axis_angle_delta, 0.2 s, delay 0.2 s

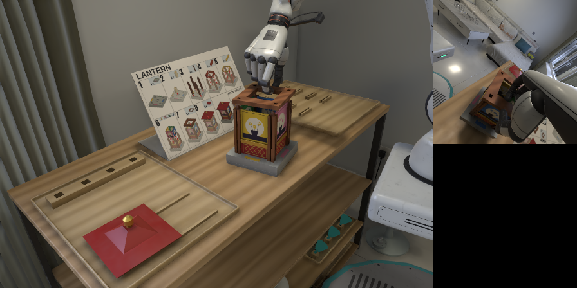R 535 -18 200, 1 4 -100, -6 100 4, 12, tips 24 42 154, 26 88 156, 9 64 89, -15 60 80, -31 60 72. Base. Camera 102 884 585, 51 -71 -49, -83 -56 -6

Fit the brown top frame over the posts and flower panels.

position: 0.0 0.2 -0.4; rotation: 0.01 -0.15 -0.99 1.3; gripper: 0.0; thumb: 0.2 1.0 -0.4; index: 0.1 -1.0 -0.5; middle: 0.0 0.0 0.0; ring: 0.0 0.0 0.0; little: 0.1 -0.1 0.1
base: 0.0 0.0 0.0
